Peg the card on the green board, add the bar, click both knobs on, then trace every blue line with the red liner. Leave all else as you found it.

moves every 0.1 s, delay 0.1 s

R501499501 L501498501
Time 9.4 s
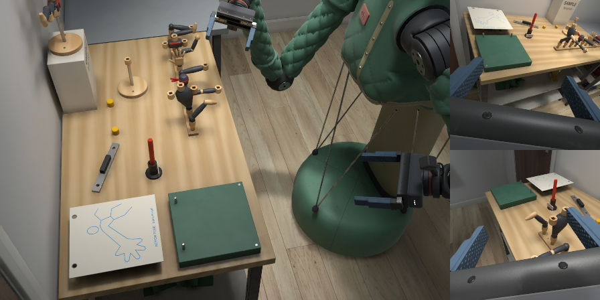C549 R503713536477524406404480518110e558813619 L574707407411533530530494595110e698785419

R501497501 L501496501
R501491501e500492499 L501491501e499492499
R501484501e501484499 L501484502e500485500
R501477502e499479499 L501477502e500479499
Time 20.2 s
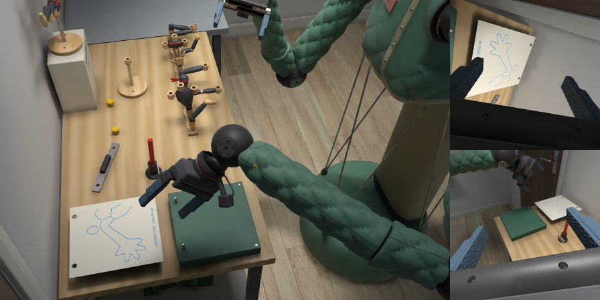C549 R509683507477524406404480519110e565783590 L466719394430566474438425476110e613702348

L492525515498505506500
L491529517498506508500
L491529517498505508500
L491530518498505507500
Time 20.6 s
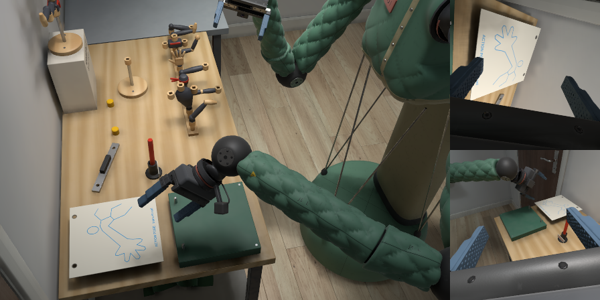C549 R509683507477524406404481519110e565783590 L462731400422559477444419483110e614711351

L491528517498505507500
L491526514498505507500
L489522511498504506500
L487515506
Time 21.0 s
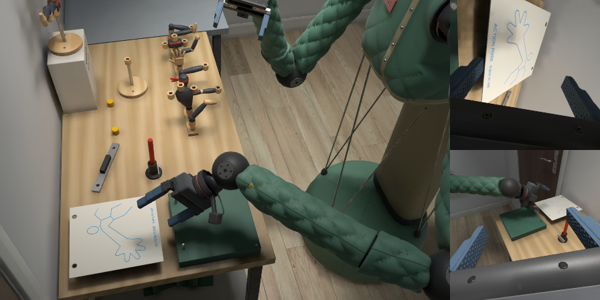C549 R509683507477524406404481519110e565783590 L458743406416551481450414488110e614717354

L486510501499501502500
L486506498499500502500
L489504499500500503500
L494497499499500506500
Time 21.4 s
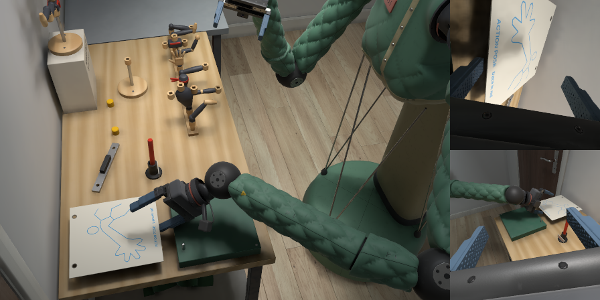C549 R509683507477524406404481519110e565783590 L452749406414547482454412491110e611722357

L499493501498500509493
L503491502498500510500e505510504
L505491502498500509473
L504493502499500506500
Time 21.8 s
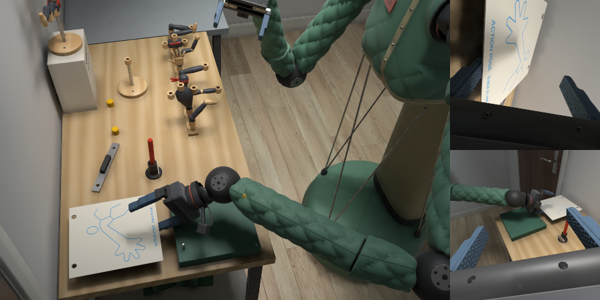C549 R509683507477524406404480519110e565783590 L451747406409537481464407492103e613726359

L503496502499500503476
L503498501
L503499501500500501474
L503499501
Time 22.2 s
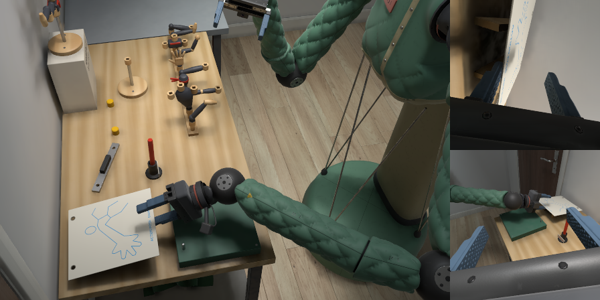C549 R509683507477524406404481519110e565783590 L452746406407531481469405494049e615727359

L503498502500500500475
L503498502
hold
L502499501
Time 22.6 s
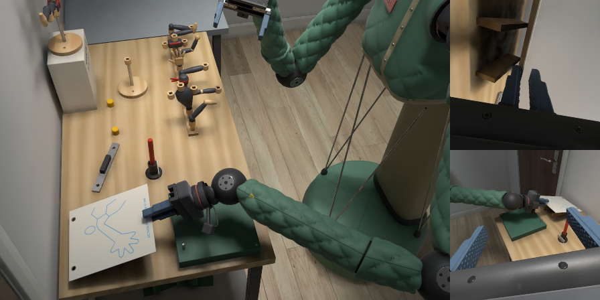C549 R509683507477524406404481519110e565783590 L453746407407531481470405494013e616727359

L501498501500500500487
L501498501
hold
L502498501
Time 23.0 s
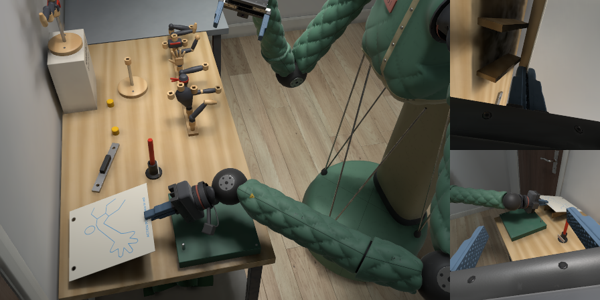C549 R509683507477524406404481519110e565783590 L453746407407531481469405494001e616727359

hold
hold
hold
L501497501499500502500
L501495502499500503500
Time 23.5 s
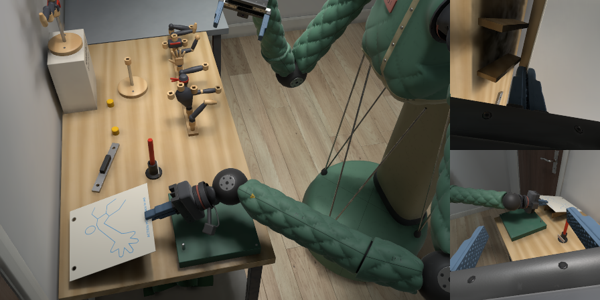C549 R509683507477524406404481519110e565783590 L453746407407531481470405494001e616727358

L501493502499500505500
L503491502499500508500
L510492503498500508500
L518493505498500507500
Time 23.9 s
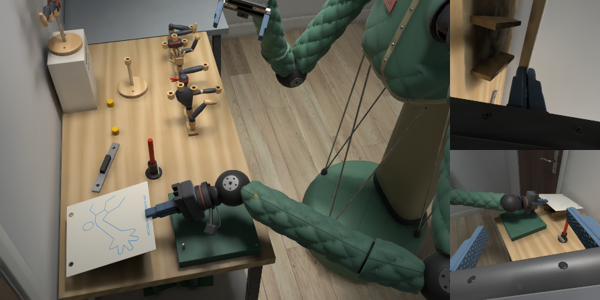C549 R509683507477524406404481519110e565783590 L454744407405523481478403495001e618730360

L528494506499499506500
L536496508
L543497509499500502500e529495491
L546498510e530491490
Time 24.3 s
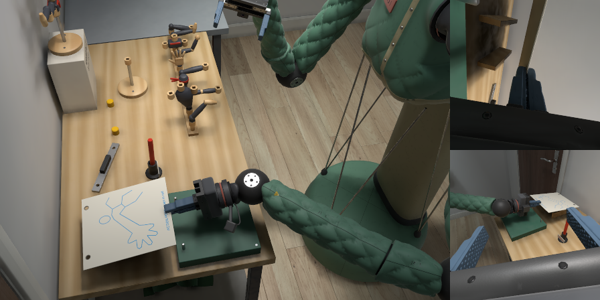C549 R509683507477524406404480519110e565783590 L469743410403516480484401497001e631731357

L548499511e531491490
L547499511e530490491
L546499510
L547498511
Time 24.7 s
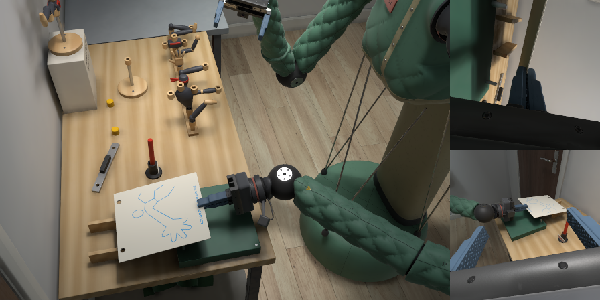C549 R509683507477524406404481519110e565783590 L487743414403516480485401497001e642728354

R501499501 L546499511
L547499510
L544500509
L539501509e520483493
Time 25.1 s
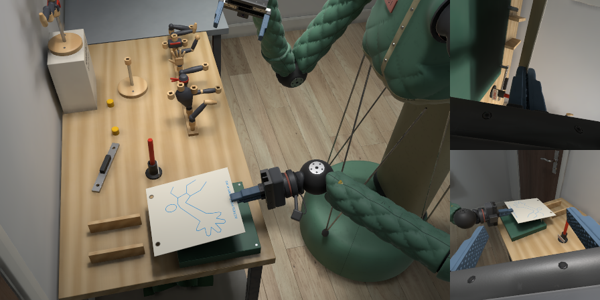C549 R509683507477524406404481519110e565783590 L507743418403516480485401497001e655721350

L531503508
L521503505
L512503503
L505502502
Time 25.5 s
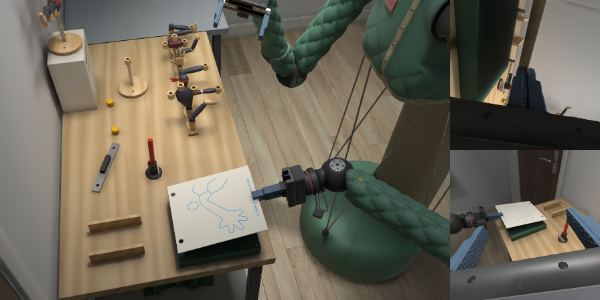C549 R509683507477524406404481519110e564783590 L519745420403516480485401497001e663714348

L502501502
hold
hold
hold
L501500501
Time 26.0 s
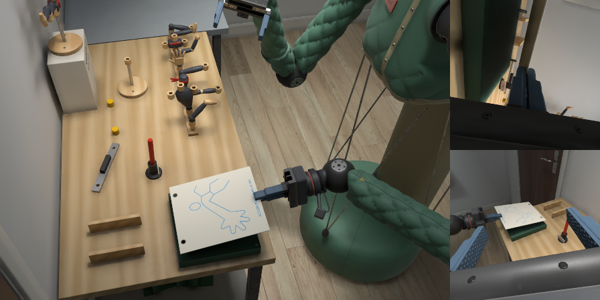C549 R509683507477524406404481519110e564783590 L520745420403516480485401497001e664715348

L501503501
L501505501
L500506501
L500508501
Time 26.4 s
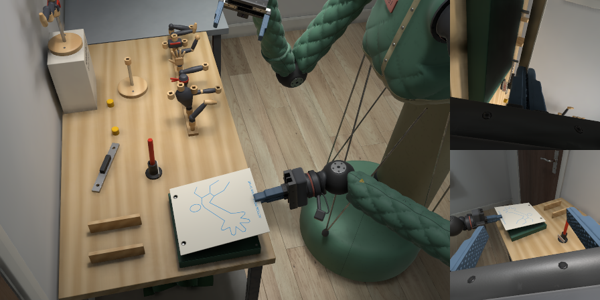C549 R509683507477524406404481519110e564783590 L520748420403516480485401497001e664716348

L501509501
L501508501
L501506501
L501503501
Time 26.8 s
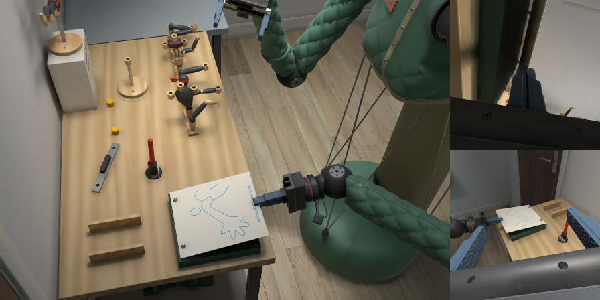C549 R509683507477524406404481519110e564783590 L520752420403515480485401497001e664718349

hold
hold
hold
L501498501500500500510
L501498501500500500507
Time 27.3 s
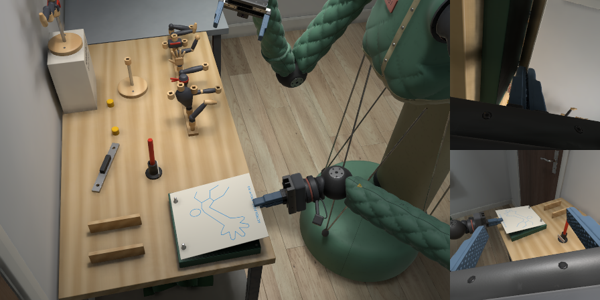C549 R509683507477524406404481519110e564783590 L520752420403516480485401497001e664718350

hold
hold
L501498501500500500514
hold
hold
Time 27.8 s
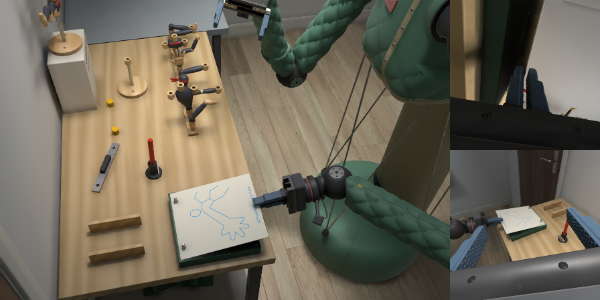C549 R509683507477524406404481519110e564783590 L520752420403516480485401497006e664718349

hold
hold
hold
L500499501500500500517
hold
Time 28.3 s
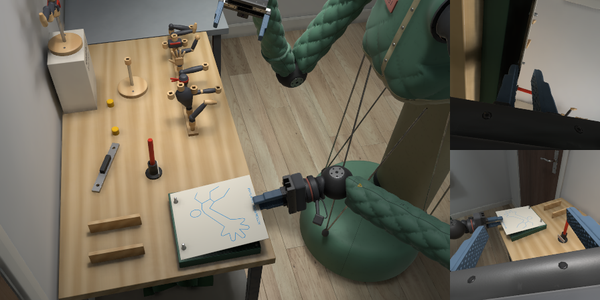C549 R509683507477524406404481519110e565783590 L520752420403516480485401497030e664718349

hold
L501498501
L501498501500500500517
hold
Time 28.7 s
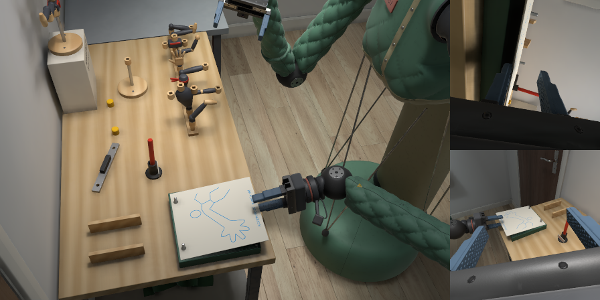C549 R509683507477524406404481519110e565783590 L520752420403516480484401497054e664718349

hold
hold
L501498501499500501516
hold
L501499501500500500500
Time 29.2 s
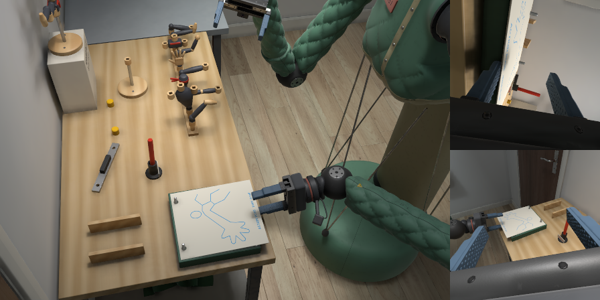C549 R509683507477524406404481519110e565783590 L520752420403515480485401497070e664718350

hold
L501498501500500500514
hold
hold
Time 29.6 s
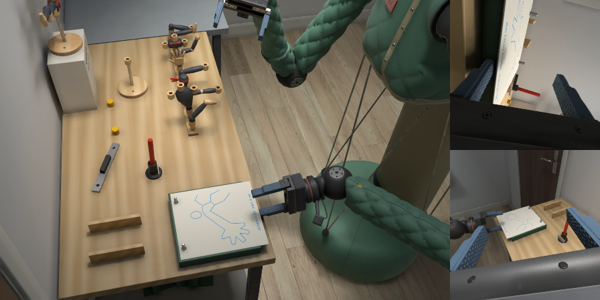C549 R509683507477524406404481519110e565783590 L520752420403515480485401497084e665718350

hold
L504499502500500500504
L509498503
L515496502
L520493499500502500500
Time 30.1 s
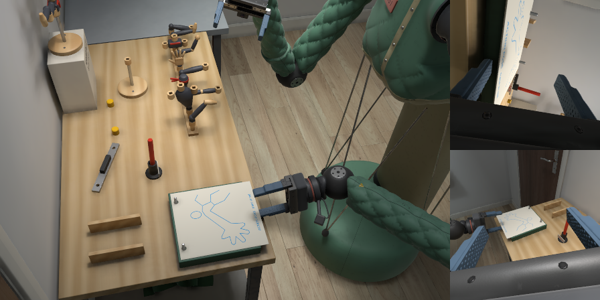C549 R509683507477524406404481519110e565783590 L521752421403516480485401497088e665717349

L521487491500504499500
L517480480500506498500
L513476471500507498500
L510477466500508498500
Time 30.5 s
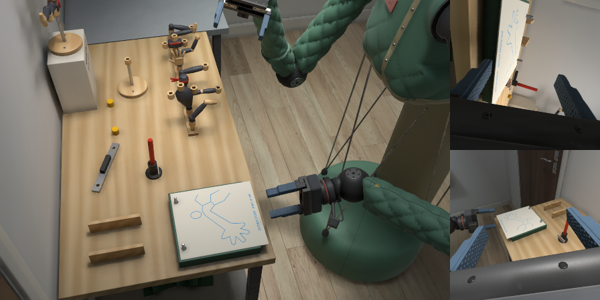C549 R509683507477524406404480519110e565783590 L530746415402517487483402498088e672691341

L508478463500509498500
L508481461500509497500
L509483460500509497500
L510484456500509498500
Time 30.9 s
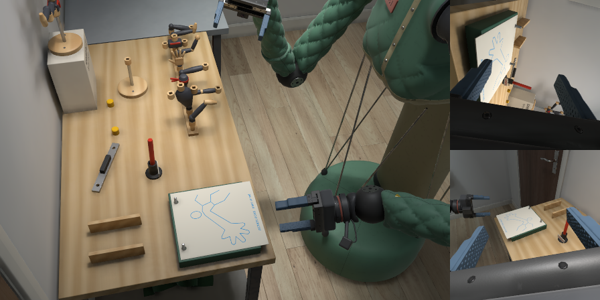C549 R509683507477524406404481519110e565783590 L533739400402520498480402499088e673662338

L511487456500509498500
L510488456500509497500
L510490459499508497500
L508492469499506498500
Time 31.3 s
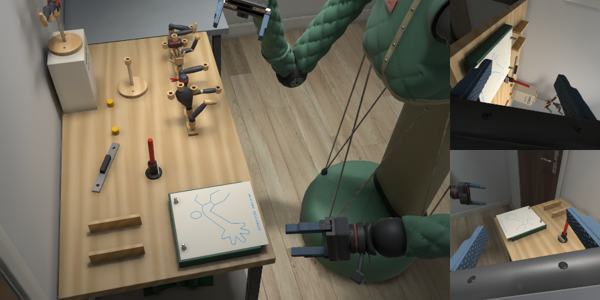C549 R509683507477524406404481519110e565783590 L537733379404525513476403503088e675629343

L505494481500504499500
L502497492
L501498499
hold
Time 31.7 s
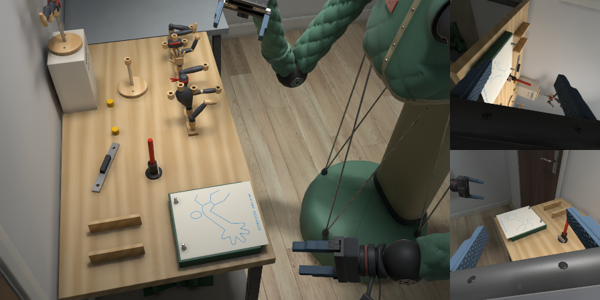C549 R509683507477524406404481519110e565783590 L539732371405526517474403505088e676625344

hold
hold
R501499501500500501500
R500499500501499502500
R499499498501499503500
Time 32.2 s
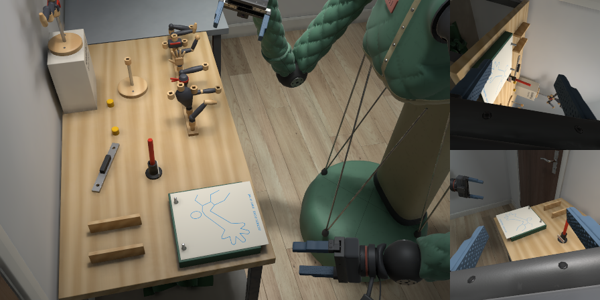C549 R509683507477524406404480518110e565783591 L539732371405526517474403505088e676625344

R498499497502498504500e496498496
R497500496503498506500
R496500495503497507500e493496496
R496500494503497508500e492497495 L501498501
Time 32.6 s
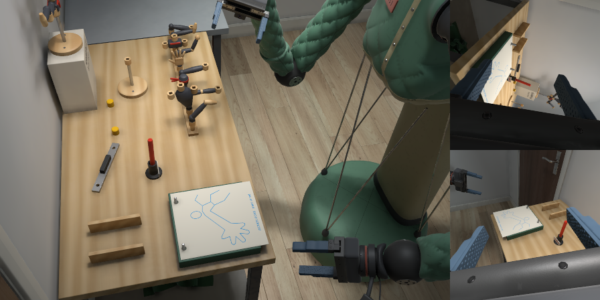C549 R508683505478526406405472515110e563782591 L539732371405526517474403505088e676625344

R496500493504496509500e491495495
R495500492505496511500e489494496
R494501490506495512500e489493496
R493502489506494513500e488493495
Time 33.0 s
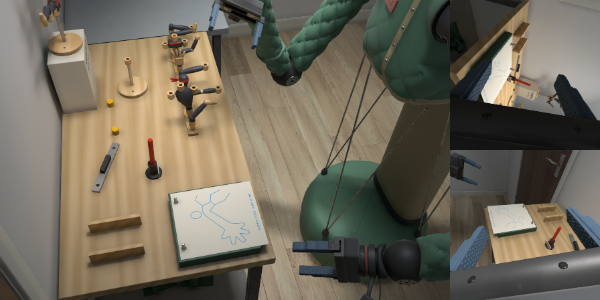C549 R505684500480530407411456505110e558780589 L539732371405526517474403505088e676625344

R493501488506494514500e487492495
R492502487507494515500e486492496
R492501487507493516500e485491495
R492502485507491517500e484490495
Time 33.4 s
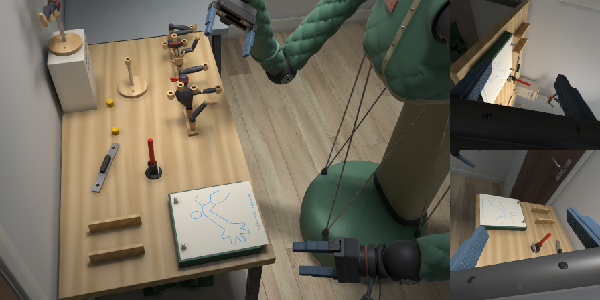C549 R502685495481534408421439493110e554777588 L539732371405526517474403505088e676625344

R491503485508491518500e484490495
R491503484509491519500e483488495
R491504483509490520500e483488494
R490504483509488521500e482487494
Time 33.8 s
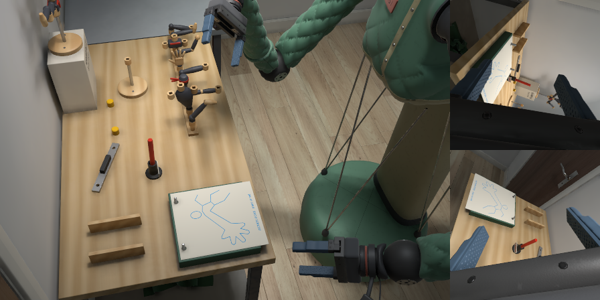C549 R497687486484542411446421472110e546772586 L539732371405526517474403505088e676625344

R490504483510488521500e482486494
R490504482510487522500e481485494
R490505482510487522500e482485495
R489506483510486522500e482484494
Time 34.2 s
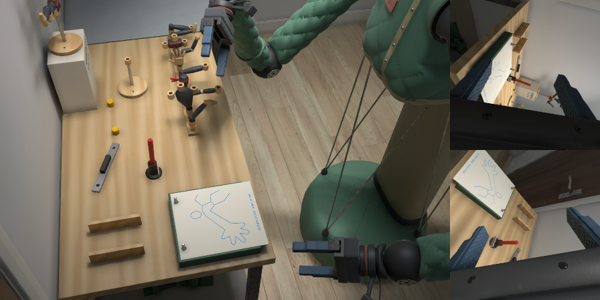C549 R493690479486549414476414455110e540767585 L539732371405526517474403505088e676624344

R489506483511485522500e482483494
R488507483511484523500e481483494
R487507483512483524500e480482494
R487507484512483523500e481482494
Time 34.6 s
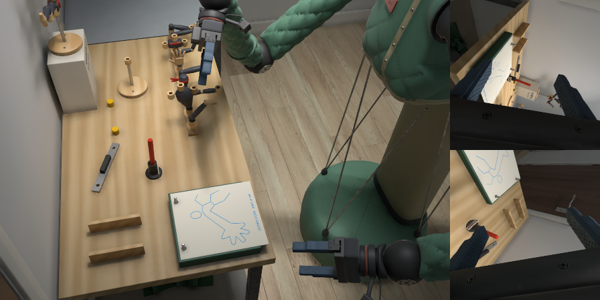C549 R487693471487559420517422440110e532760584 L539732371405526517474403505088e676624344

R487507485512482523500e482480494
R487508486513481523500e482480494
R486508487513481523500e482479494
R485509487513480522500e482479494
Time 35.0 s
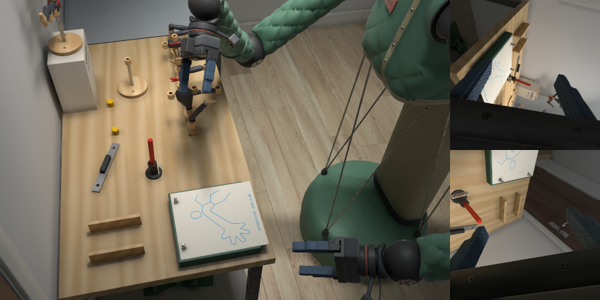C549 R481698464486569429557447438110e524752582 L539732371405526517474403505088e676624344

R484509489514479522500e483478494
R484508491514479521500e483478494
R484507492514479521500e483478495
R484508493514479519500e485479495
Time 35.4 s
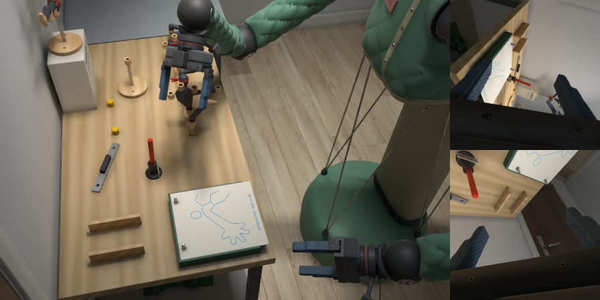C549 R474702458483578439586482453110e517743581 L539732371405526517474403505088e676624344

R483507494514478519500e485477494
R482507496514479518500e486478494
R481507497515479517500e486477494
R482506499515479516500e487477493
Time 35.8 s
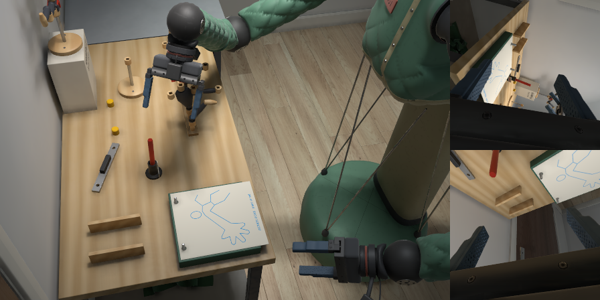C549 R466706456479584451597515483110e510734580 L539732371405526517474403505088e676624344

R481505500516478515500e488477494
R481505501516479514500e488478493
R480503503515479513500e489478494
R480503504515480512500e490479495
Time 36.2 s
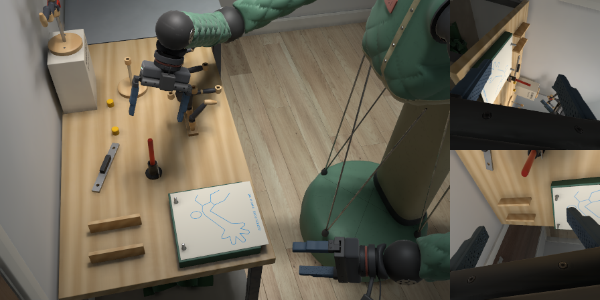C549 R457709455474589464591535520110e505725579 L539732371405526517474403505088e676624344

R480502505515481511500e490478494
R481501506515481510500e491479494
R481500507515482508500e492480494
R481500508514483507500e493481494
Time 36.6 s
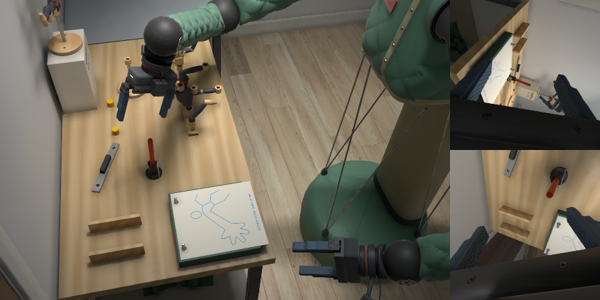C549 R448711457468592476575540553110e501716579 L539732371405526517474403505088e676624344

R481499509514483507500e493482494
R482498510514484507500e494483494
R483497510513485506500e494483494
R485497509512487505500e495483494
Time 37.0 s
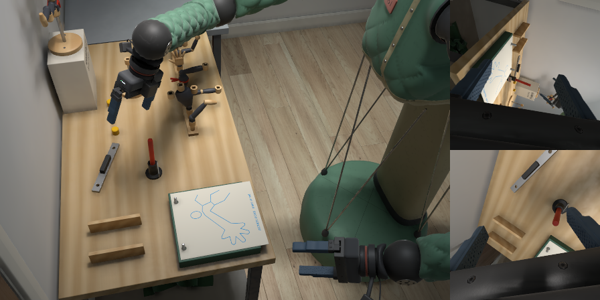C549 R439711460463592488552531579110e497706579 L539732371405526517474403505088e676624344

R484497509512487504500e495483493
R486497509511488503500e496486493
R487496510510489503500e496487493
R488495509510490503500e497488493
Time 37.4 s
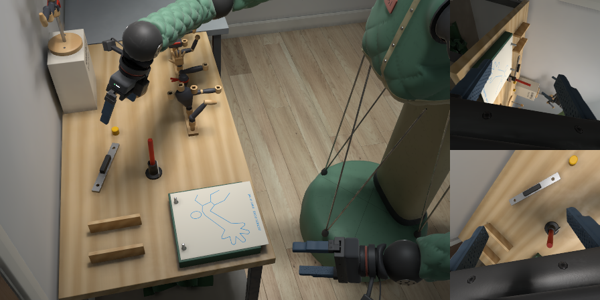C549 R432710464460592497535518592110e495700579 L539732371405526517474403505088e676624344

R489495509509492502500e498490492
R491496508508492501500
R492496507507493501500
R492496506506494501500
